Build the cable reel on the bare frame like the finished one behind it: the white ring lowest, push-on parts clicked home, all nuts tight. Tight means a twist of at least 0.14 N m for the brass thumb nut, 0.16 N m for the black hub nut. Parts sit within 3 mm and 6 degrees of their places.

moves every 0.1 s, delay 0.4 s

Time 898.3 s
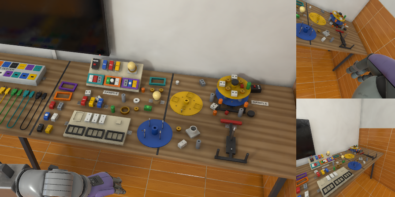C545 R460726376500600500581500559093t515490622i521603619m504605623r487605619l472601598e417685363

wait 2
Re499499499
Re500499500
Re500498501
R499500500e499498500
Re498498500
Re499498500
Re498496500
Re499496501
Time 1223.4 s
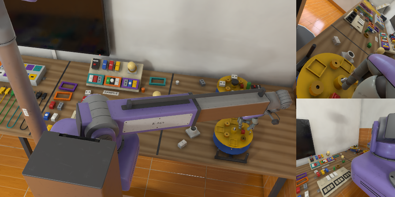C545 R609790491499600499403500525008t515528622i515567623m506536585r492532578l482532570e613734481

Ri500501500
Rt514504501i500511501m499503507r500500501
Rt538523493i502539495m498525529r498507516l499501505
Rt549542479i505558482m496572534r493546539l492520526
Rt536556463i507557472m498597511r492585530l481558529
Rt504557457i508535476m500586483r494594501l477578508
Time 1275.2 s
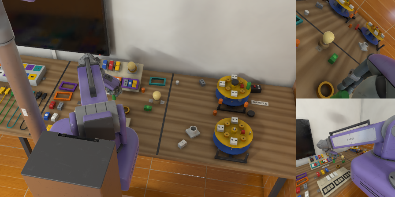C545 R456786549499600499598501480015t515530622i523559622m507562623r492529567l483531558e432731527

R575500507501491499500
R576499502501491499500
R576499498500491499500
R574500493500492499500
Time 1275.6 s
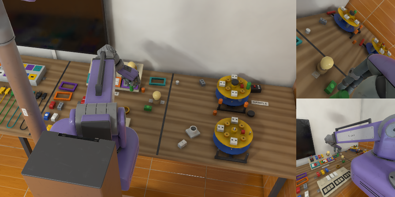C545 R480780556499600499600501490015t515531622i524559622m507562623r492529565l483531557e450724530

R573500490501492498500
R574500486501492498500
R572500483501492499500
R572500480500492499500
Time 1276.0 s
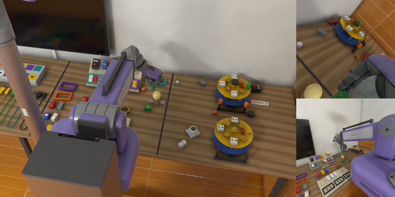C545 R508779556499600499600501502015t515531622i524559622m507562623r492529565l483531557e473724529

R571500477500492499500
R569500473500492499500
R568500470501493499500
R566499467501493498500
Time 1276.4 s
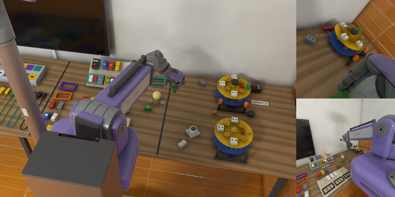C545 R535780550499600500599501512015t515531622i524559622m507562623r492529565l483531557e495724522

R565500464500493498500
R563500460500493499500
R562500457500493499500
R559499455500493499500
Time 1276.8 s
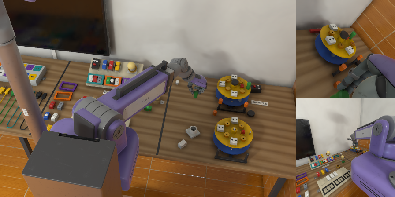C545 R561780540499600500597501522015t515531622i524559622m507562623r492529565l483531557e517724513

R557499453500493499500
R554499450500493499500
R551500448500494499500
R548500448500494499500
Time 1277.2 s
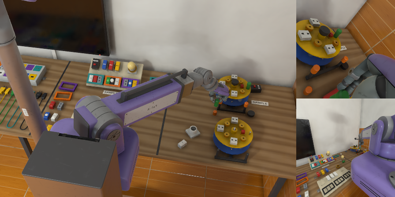C545 R584780524499600500595501532015t515531622i524559622m507562623r492529565l483531557e537725499

R544500449499494499500
R534504457499495499500
R523512469
R511514484500498500500
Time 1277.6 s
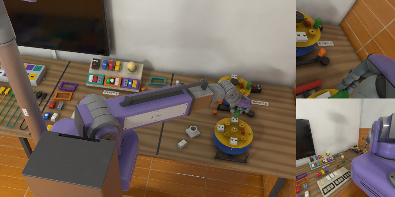C545 R604780505500600500592500540015t515531622i524559622m507562623r492529565l483531557e556725482

R504509494
hold
R499500500
hold
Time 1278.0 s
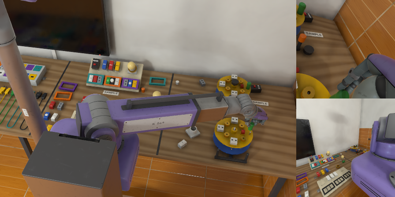C545 R615782491500600500589500545015t515531622i524559622m507562623r492529565l483531557e568727468

hold
hold
hold
R499499501
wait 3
R499502501499500499500
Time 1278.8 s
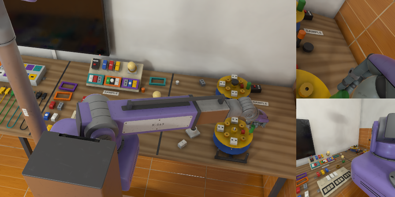C545 R617784489500600500589500546015t515531622i524559622m507562623r492529565l483531557e570729466

R499504502
R500505502499501498500
R500506501
R500507501499500499500
R499509500
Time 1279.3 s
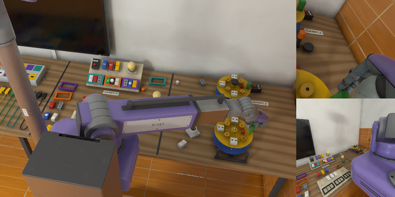C545 R616785489501600499589500546015t515531622i524559622m507562623r492529565l483531557e570729467

R500510500
R499511500
R500507500
hold
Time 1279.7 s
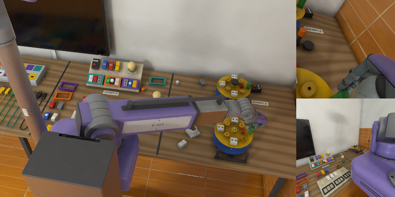C545 R617787490502600498589499546015t515531622i524559622m507562623r492529565l483531557e569732468

hold
hold
R499499500t500506499i500497500m500496499r500500499
Rt500499500i500499500m500499500r500500499
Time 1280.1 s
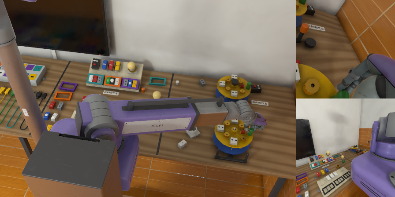C545 R617791490502600498589499546015t515531622i524559622m507562623r492529565l483531557e569735468

Ri500501500m500501500r499500500
R500499500r499500500
Rt500500499i500501500m500501500r500500499
Rt500499500i500502500m500501500r500500499
Rt500496500i500505500m500504500
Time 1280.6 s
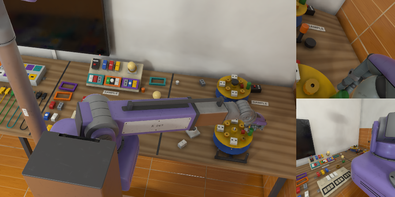C545 R617791490502600498589499546017t515529622i524560622m507563623r492529565l483531557e569735468

Ri500504499
Rt500498500i500503500m500504500r500500503l500500502
Ri500503500r500500505l500499506
Ri500503501r500502509l500500506
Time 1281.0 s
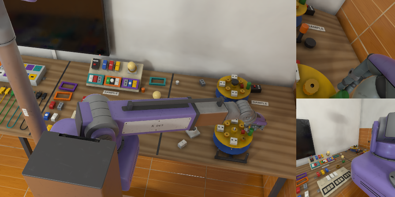C545 R617791490502600498589499546019t515528622i524561623m507564623r492528565l483531557e569735468

R499493501500501500500t500498500i500505500m500503499l499501509
R497483503500502500500i500505500r500501503
R491477513500507500500m500502500r499501504l499501507
R480480529501514500500l500501502
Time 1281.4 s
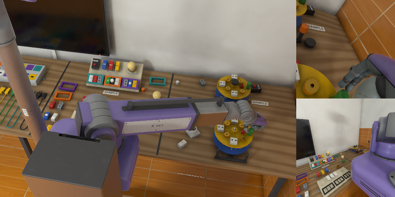C545 R617791490502600498589499546027t515526622i524566622m507569623r492528569l483530560e569735468

R471488544501522501500l500501502
R464494554501527501500l501501502
R462498558501530500500
R461499559501531500500
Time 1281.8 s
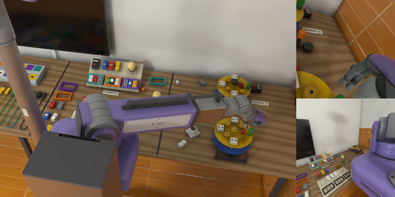C545 R615785493502600498591499540033t514524622i524571623m507572623r491530576l482532568e568730470

R462504557501531500500l500500501
R464510554501529500500
R470520546501525500500
R476529537501519501500
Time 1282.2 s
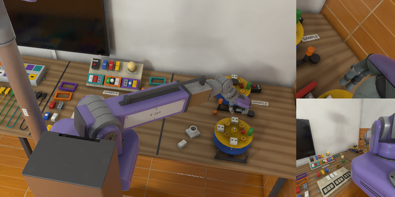C545 R602783513501600499600499507033t514524622i524572623m507572623r491531578l482532570e555728492

R483536525501514501500
R489540515500508501500
R494540508500505500500
R498535503
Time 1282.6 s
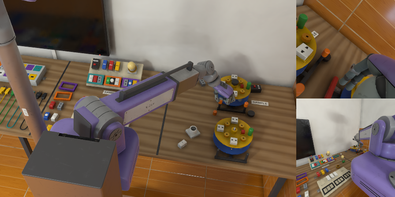C545 R590788533501600499596499471033t515524622i524572623m507572623r491531578l482532570e544731518

R499526501
hold
hold
R500499499
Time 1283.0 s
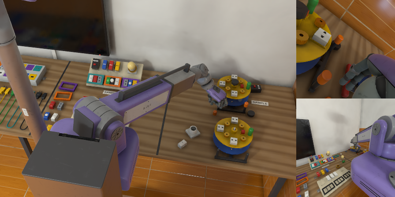C545 R586801539500600499592500461033t515524622i524572623m507572623r491531578l482532570e542744529

hold
hold
hold
hold
hold
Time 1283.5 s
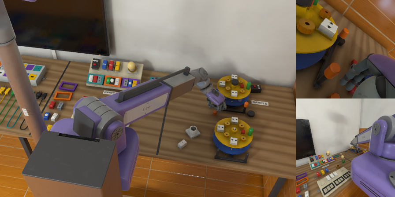C545 R586808539500600500592499460033t515524622i524572623m507572623r491531578l482532570e542750530

hold
R500508500t500503500i500499500m500496500
R500517500t500505500i500498500m500494500
R500519500
R500514499t500504500i500498500m500494499
Rt500504501i500498501m500494500
R500502499501500500500t500504500
Rt500504500i500496500m500496500
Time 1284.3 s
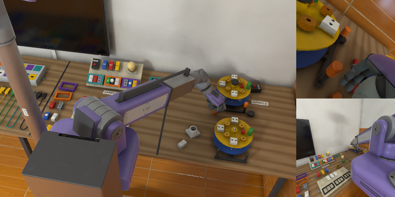C545 R586811539500600500592500460029t515526622i524571623m507568623r491531578l482532570e543752530

Rt500501500i500493499m500499500
Ri500492499
hold
hold
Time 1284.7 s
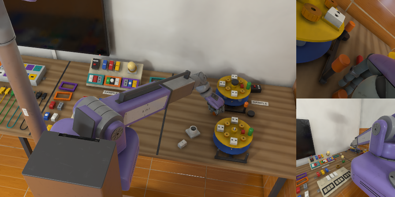C545 R586815539500600500592500460020t515531622i524569623m507562623r491531578l482532570e543756530

Rt500504499i500501500m499498499
Rt501509497i499499500m499496498r500500498l501500499
R499493500t502513495i499497499m499494497r501499496l502499496
R499482500t501511497i499495499m500494498
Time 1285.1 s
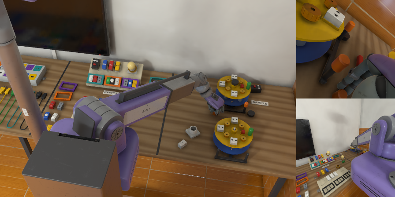C545 R586815539500600500592500460016t515531623i524561623m507561623r491531578l482532570e543756529

R500466499t500507498i499496499m500495498r500499496l502499496
R501452498r500499496l501499496
R503442491500498500500r500499496l501499496
R506439481500496500500r500499496l501499496
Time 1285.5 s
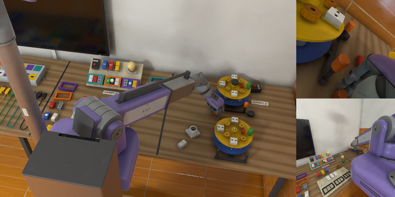C545 R586814539500600500592500460013t515533622i524562623m506561623r491531577l482532569e543755529

R511446466500493500500t500509497i499495499m500494498r500499496l501500497
R516460452500490500500t500510497r500499496l501500497
R520475440500487500500t500511497i499494499r500499496
R521488434500486500500r500499496l500500498
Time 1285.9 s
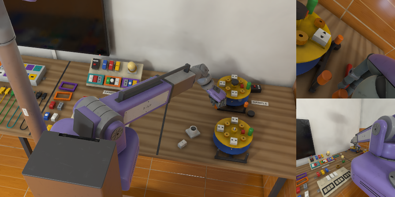C545 R586801539500600501592500460013t515533622i523562623m506561623r492530573l483531564e542741528

R522496433500486500500t501511496m500493497r500500496l500501499
R522499433500486499500i500496499l500501499
R523500433500486499500
R522500433499486499500
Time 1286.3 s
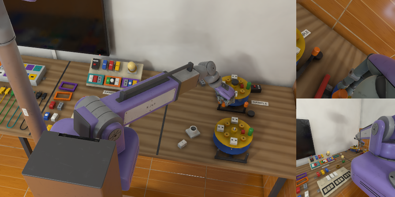C545 R591782522500600501596500472013t515533622i523561623m506561623r492528569l484530559e545727510

R522501434499486500500r500500497
R522503434499486500500
R520511442500488499500
R515524454500490499500
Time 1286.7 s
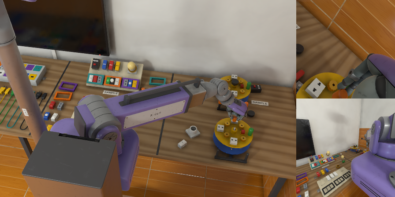C545 R598781500500600501599500489013t514533622i524561623m507560623r492528566l483531557e549726483

R509532471
R504533484499497500500
R501525494
R500513499t501507498i499498500m499496499r500501498
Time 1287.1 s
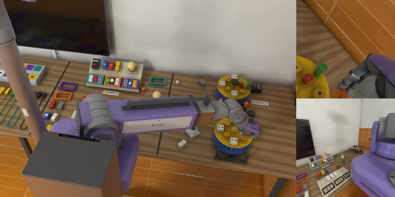C545 R607783472499600501600500509013t514533622i524561623m507560623r492528565l483531557e556727459

hold
hold
Rm500495498
hold
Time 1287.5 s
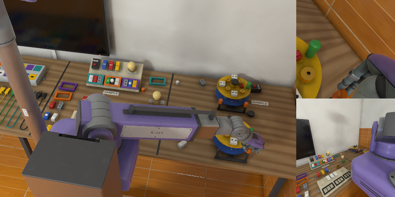C545 R609794463500600501599500515013t514533622i524561623m507560623r492528564l483531557e559737451

hold
hold
R500500501
hold
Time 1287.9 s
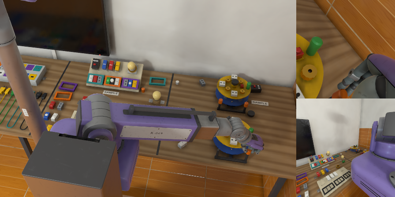C545 R609795463500600501599500515013t515533622i523561623m506561623r493529564l483531556e559738452

hold
R499499500
hold
hold
R499502500499500498500
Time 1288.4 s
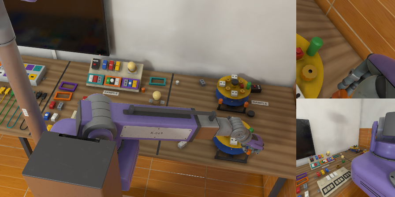C545 R609795464500600500599500515013t515533622i523561623m506560623r493529564l483531556e559738452

R499505501498499496500
R499507501t499507497i500497499r499500499
R500508501499500498500
R500510500
R499511500
R499508500
